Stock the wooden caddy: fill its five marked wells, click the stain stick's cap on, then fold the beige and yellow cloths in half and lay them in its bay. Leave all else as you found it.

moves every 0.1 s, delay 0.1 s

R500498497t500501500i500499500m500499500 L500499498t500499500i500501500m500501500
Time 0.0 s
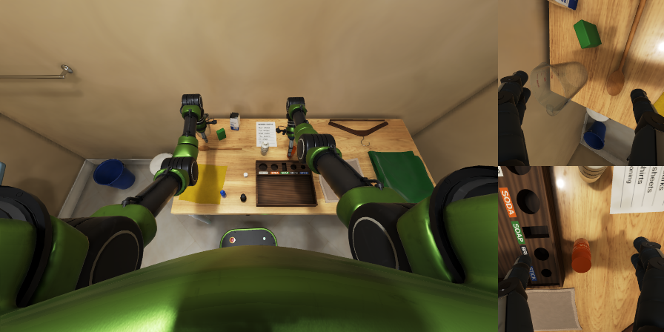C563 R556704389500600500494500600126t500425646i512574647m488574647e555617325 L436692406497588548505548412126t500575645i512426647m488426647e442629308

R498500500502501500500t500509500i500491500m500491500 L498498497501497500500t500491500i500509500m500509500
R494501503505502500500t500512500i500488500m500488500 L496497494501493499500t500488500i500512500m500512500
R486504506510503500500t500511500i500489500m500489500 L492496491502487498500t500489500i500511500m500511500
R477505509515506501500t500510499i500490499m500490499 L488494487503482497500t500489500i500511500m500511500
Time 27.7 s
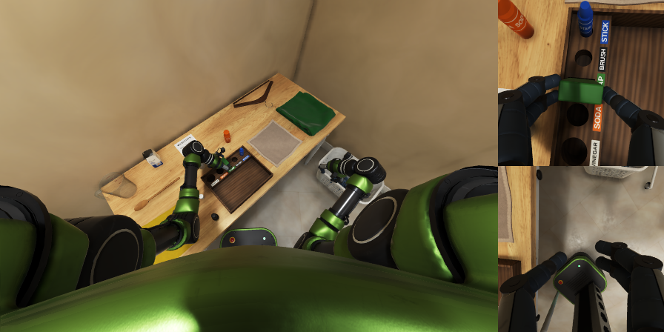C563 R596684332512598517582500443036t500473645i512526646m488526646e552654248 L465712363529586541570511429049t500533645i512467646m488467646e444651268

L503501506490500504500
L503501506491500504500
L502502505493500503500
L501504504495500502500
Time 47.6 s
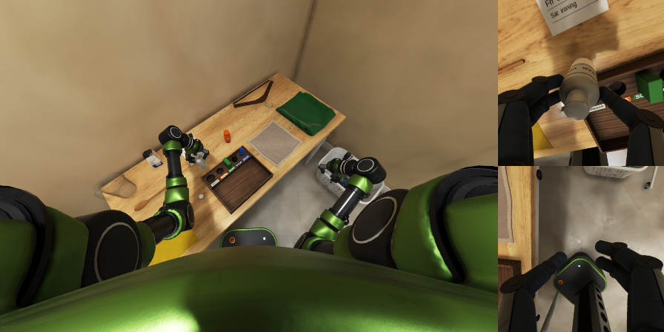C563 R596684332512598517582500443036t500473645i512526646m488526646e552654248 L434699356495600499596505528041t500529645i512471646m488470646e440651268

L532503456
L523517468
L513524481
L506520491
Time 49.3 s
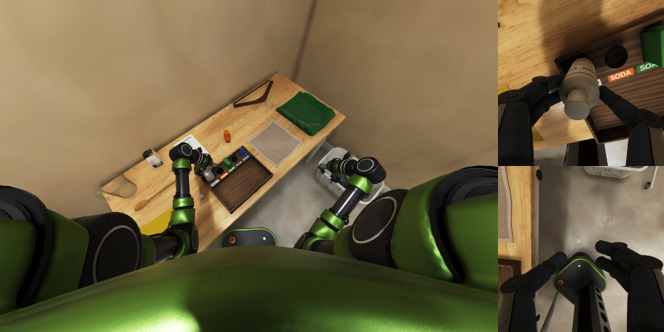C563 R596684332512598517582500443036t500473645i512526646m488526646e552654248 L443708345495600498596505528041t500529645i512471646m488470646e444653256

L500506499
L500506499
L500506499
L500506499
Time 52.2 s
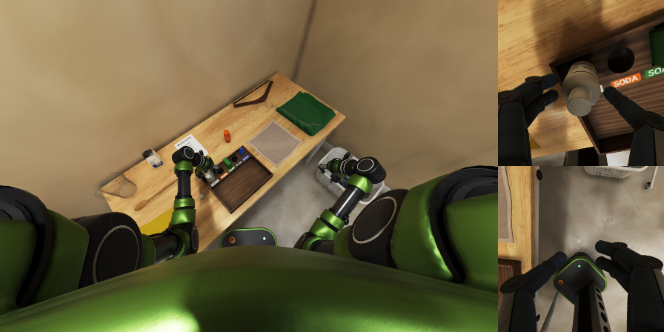C563 R596684332512598517582500443036t500473645i512526646m488526646e552654248 L443710345495600498596505528058t500538645i512463647m488463647e444653256

L509454520500495500500t500499500i500501500m500501500
L515462536500493500500t500495500i500504500m500504500
L521474548500493500500t500498500i500501500m500501500
L524487557500492500500t500494499i500505499m500505499
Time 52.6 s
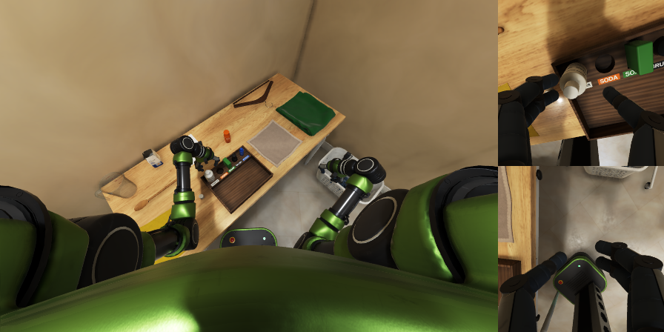C563 R596684332512598517582500443036t500473645i512526646m488526646e552654248 L446700355495600498594505534054t500536645i512465647m488465647e443652264

L526495560501492500500t500501500i500499500m500499500
L526501561501492500500i500499500m500499500
L526505561501493499500
L526507560501493499500
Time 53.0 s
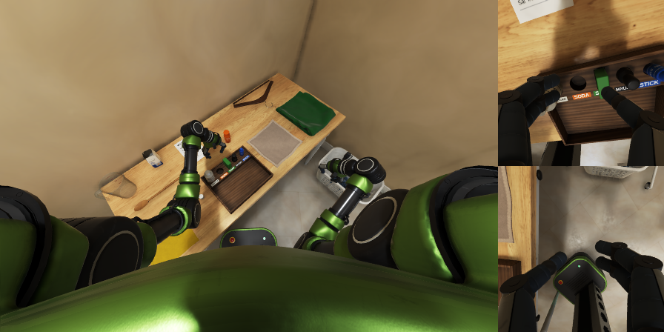C563 R596684332512598517582500443036t500473645i512526646m488526646e552654248 L455700377495600497590505543054t500536645i512465646m488465646e444646282

L525508558501493500500
L521507549501493500500
L517506538501495500500
L510504523
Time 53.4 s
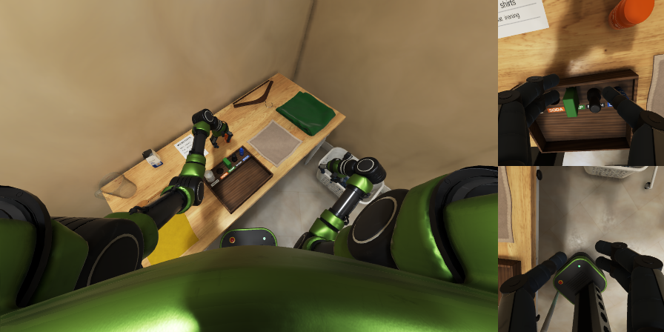C563 R596684332512598517582500443036t500473645i512526646m488526646e552654248 L462702392495600497587506549055t500536645i512465646m488465646e446638298

hold
hold
hold
hold
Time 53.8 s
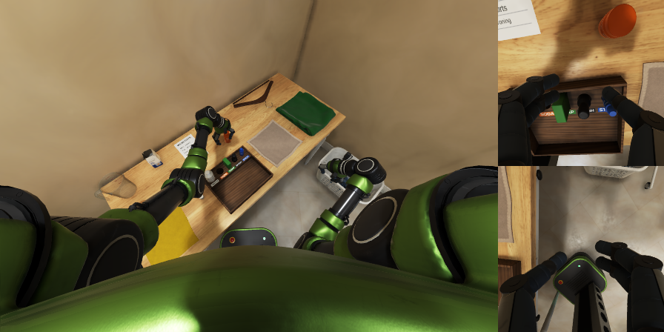C563 R596684332512598517582500443036t500473645i512526646m488526646e552654248 L463703394496600498587505550055t500536645i512465646m488465646e447636301

hold
hold
hold
L499500499
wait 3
B502497502
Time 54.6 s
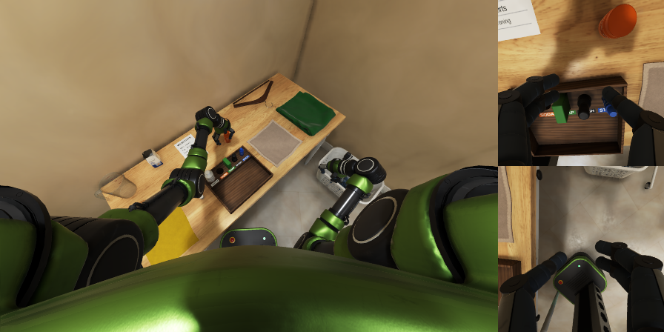C563 R596684332512598517582500443036t500473645i512526646m488526646e552654248 L463703395496600498587505549055t500536645i512465646m488465646e447636301

B506490508
B513479517
B521468525
B527459532
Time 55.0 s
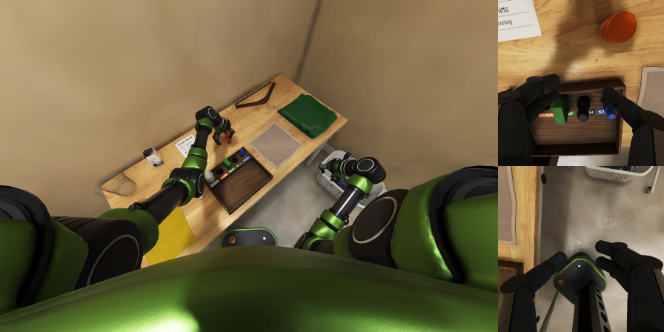C563 R597683333512598517582500443036t500473645i512526646m488526646e553654248 L464703396496600498587504549055t500536645i512465646m488465646e448635302

B531452538
B534448542
B536447543
B535449542
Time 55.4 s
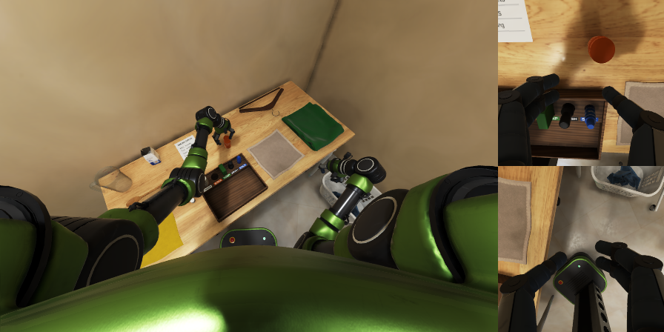C563 R596684332511598517582500443036t500473645i512526646m488526646e551654248 L462703395495600498587505549055t500536645i512465646m488465646e446635301

B532452539
B528457535
B523465529
B517474521
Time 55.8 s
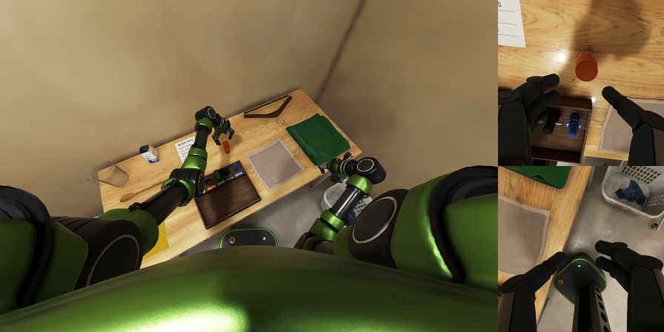C563 R595684331511598517582500443036t500473645i512526646m488526646e551654247 L462703394495600498587505550055t500536645i512465646m488465646e446636300

B510485512
hold
hold
hold
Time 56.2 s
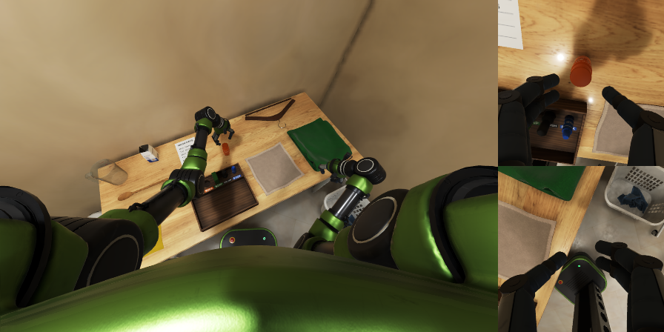C563 R595684331512598517582500443036t500473645i512526646m488526646e551654246 L462703394496600498587505550055t500536645i512465646m488465646e446636300

hold
hold
hold
hold
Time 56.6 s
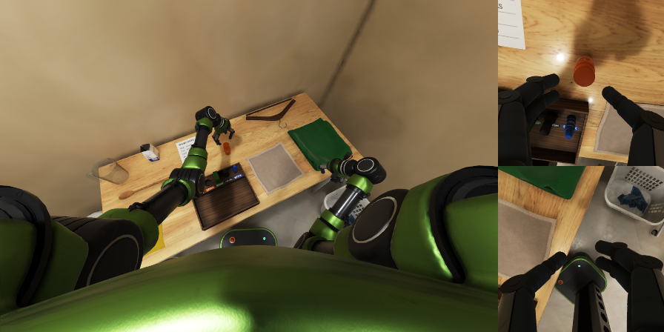C563 R596684332512598517582500443036t500473645i512526646m488526646e552654248 L463703395496600498587505549055t500536645i512465646m488465646e447635301

hold
hold
hold
R499503499e501504501 L499503499e500502502
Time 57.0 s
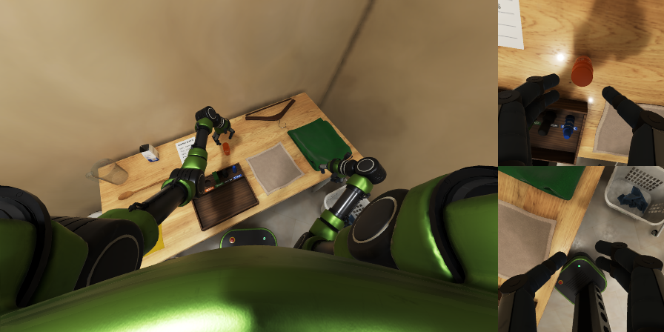C563 R596684332512598517582500443036t500473645i512526646m488526646e552654248 L463703394496600498587505549055t500536645i512465646m488465646e447636301

R500511500e501511501 L500510500e500509502
R500518500e501518501 L500517500e500517502
R500520499e501521501 L500520499e500520501
R500515499e501517501 L500515499e500517501
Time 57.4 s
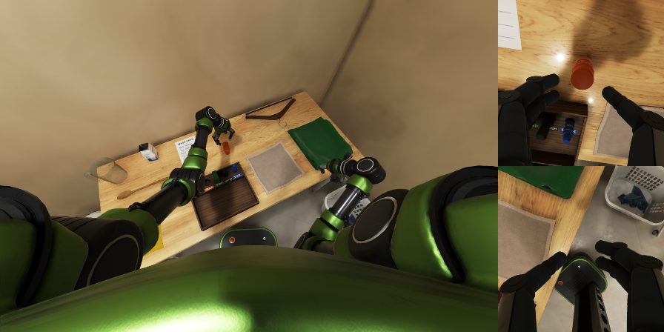C563 R596684332512598517582500443036t500473645i512526646m488526646e552653248 L463703395496600498587505549055t500536645i512465646m488465646e447635301

hold
hold
hold
hold
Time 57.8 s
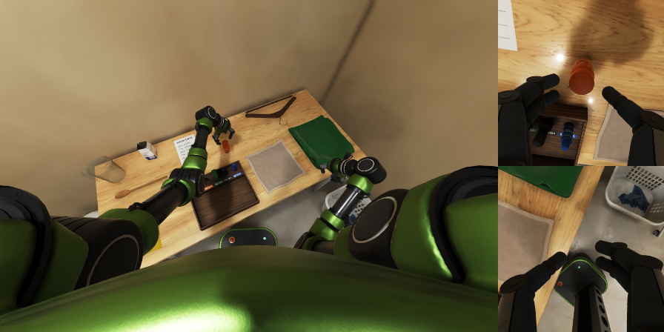C563 R596684332512598517582500443036t500473645i512526646m488526646e552654248 L463703395496600498587505549055t500536645i512465646m488465646e447636301

L501508499
L501515499
L501521499
L501520499
L500514499
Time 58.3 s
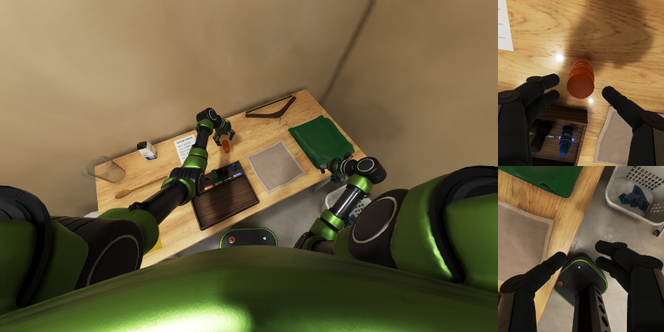C563 R596684332512598517582500443036t500473645i512526646m488526646e552654248 L463708395496600497587505549055t500536645i512465646m488465646e447635302

hold
L499502499
Lt500496500i500504500m500504500
Lt500488500i500512500m500512500
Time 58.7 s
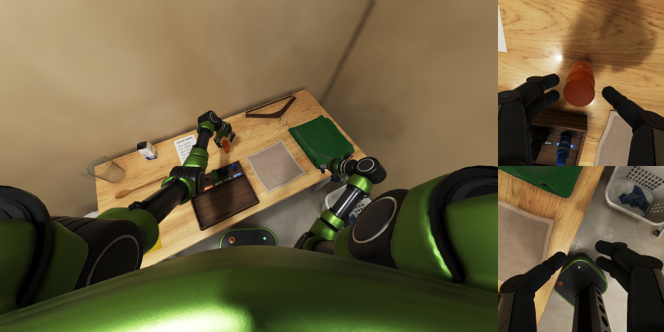C563 R596684332512598517582500443036t500473645i512526646m488526646e552654248 L463710395496600498587505549055t500536645i512465646m488465646e447634303

Lt500488500
Lt500489500i500511500m500511500
Lt500496499i500503499m500503499
Lt500491497i500506498m500506498
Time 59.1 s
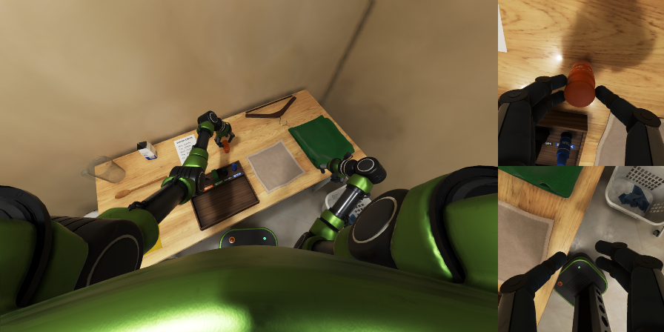C563 R596684332512598517582500443036t500473645i512526646m488526646e552654248 L463711395496600498587505549032t500525645i512476646m488475646e447634303

Lt500486495i500510497m500510497
L500499499t500486495i500511497m500511497
Li500511497m500512497
Lt500487496
Li500511497
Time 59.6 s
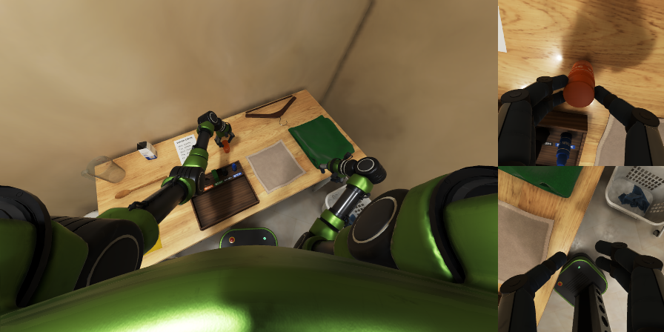C563 R596684332512598517582500443036t500473645i512526646m488526646e552654248 L463711395496600498587505549030t500523644i512476646m488476646e447634303

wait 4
L500498499
hold
hold
hold
L498482495500498500500
L496466490500495500500
L489453477500490500500
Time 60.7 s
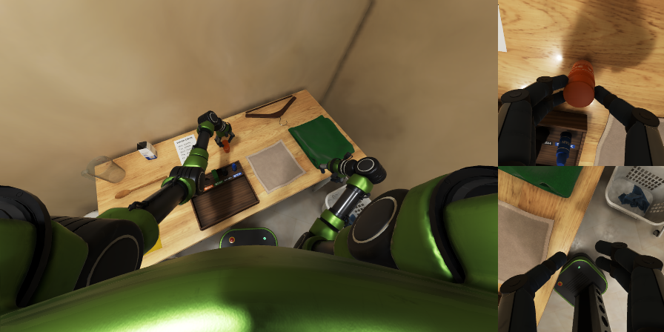C563 R596684332512598517582500443036t500473645i512526646m488526646e552654248 L463706394496600498586505551030t500523644i512476646m488476646e447636300

L483450462500485500500
L478453450500482500500
L475457443499481500500
L473462439499481500500
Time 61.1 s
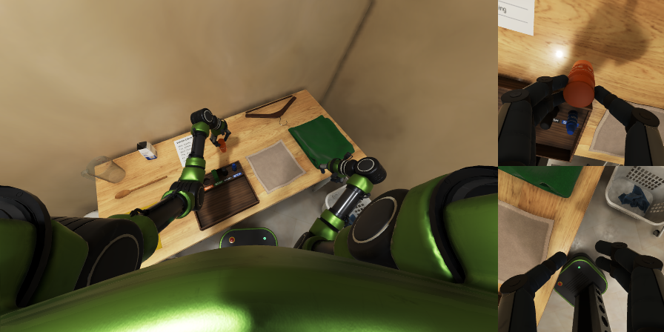C563 R596684332512598517582500443036t500473645i512526646m488526646e552654248 L458693383496600498577504563030t500523644i512476646m488476646e445645284

L471467437499481500500
L471473435499481500500
L470479434499481500500
L469489432499481500500
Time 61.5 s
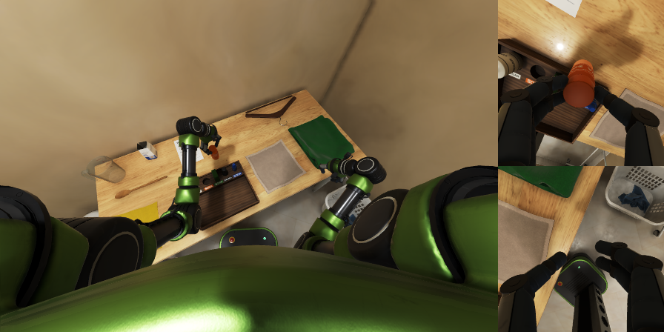C563 R596684332512598517582500443036t500473645i512526646m488526646e553654248 L450682363497600497562504578030t500523644i512476646m488476646e444652266

L470500433499481500500
L473520441499481500500
L479537453499482501500
L487546470499487501500
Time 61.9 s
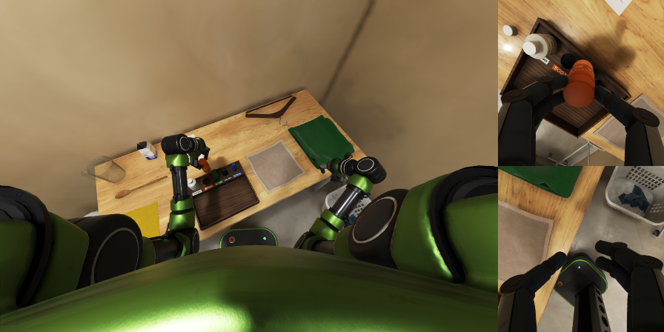C563 R596684332512598517582500443036t500473645i512526646m488526646e553654248 L441684343499600496544504589030t500523644i512476646m488476646e445654246

L494544485500492501500
L498531494
hold
hold
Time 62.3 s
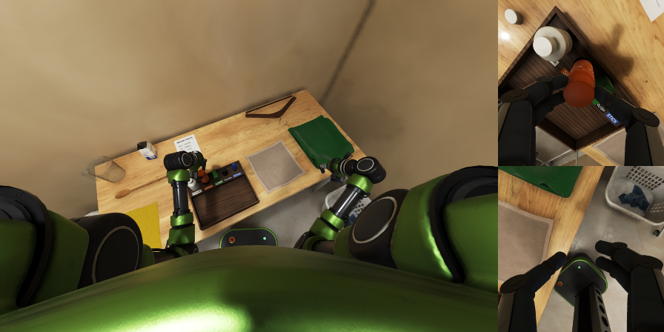C563 R596684333512598517582500443036t500473645i512526646m488526646e553654249 L438697337498600495536505593030t500523644i512476646m488476646e446654239

hold
hold
hold
L500500499
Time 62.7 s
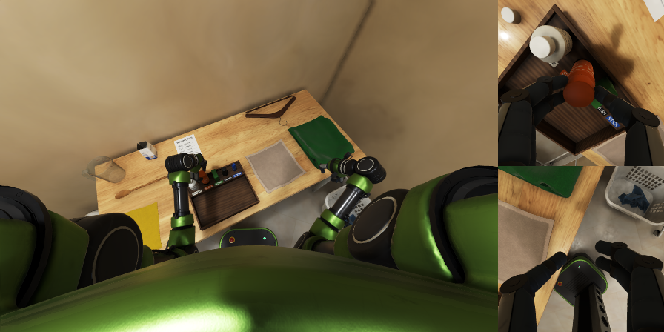C563 R596684333512598517582500443036t500473645i512526646m488526646e553654249 L438698337498600495536505593030t500523644i512476646m488476646e446654239

L501501499
L501503498
L501504498
L500506498
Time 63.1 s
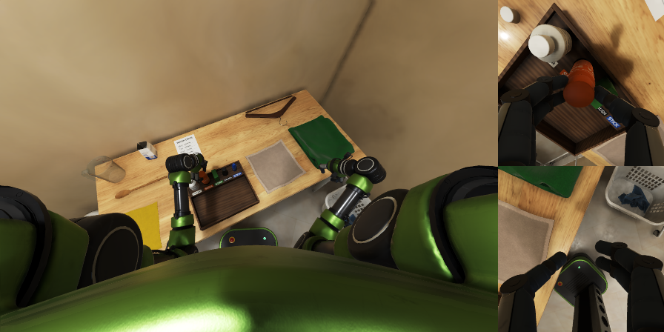C563 R596684332512598517582500443036t500473645i512526646m488526646e553654248 L439699337498600495536505593030t500523644i512476646m488476646e446654239

L500506499
L500506499
L500506499
L500506499
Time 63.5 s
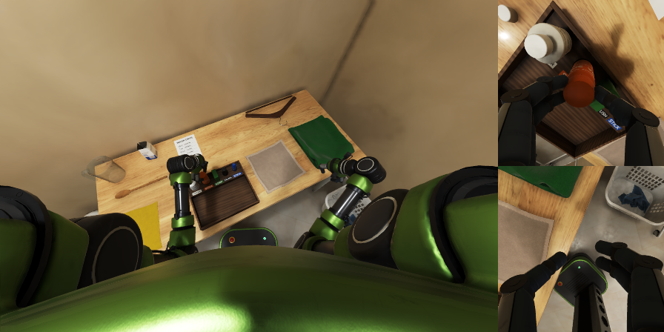C563 R596684332512598517582500443036t500473645i512526646m488526646e553654248 L439701337498600495536505593030t500523644i512476646m488476646e446653238

L500507499
L500507499
L500506498
L500506499
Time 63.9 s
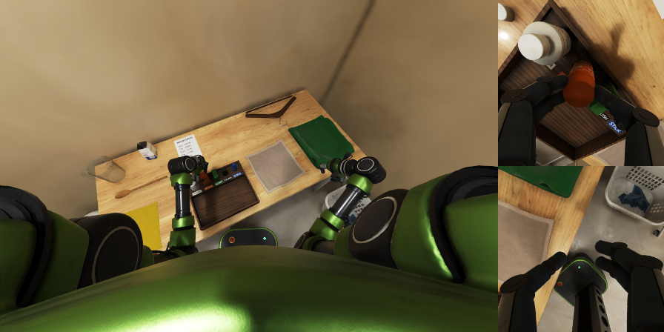C563 R596684332512598517582500443036t500473645i512526646m488526646e553654248 L439704337498600495536505593030t500523644i512476646m488476646e447653238

L500506499
L500507499
L500506499
L500506499
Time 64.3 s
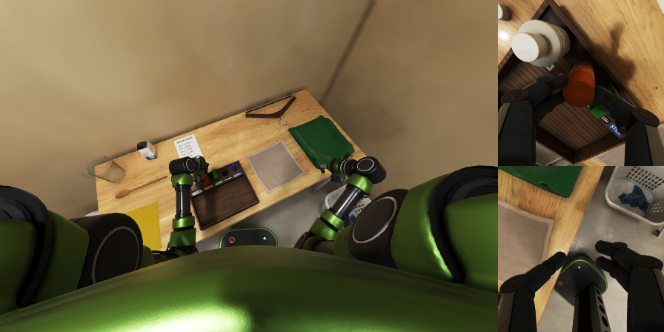C563 R596684332512598517582500443036t500473645i512526646m488526646e553654248 L439706337498600495536505593030t500523644i512476646m488476646e447653238

L499506499
L499507499
L499507499
L500505499
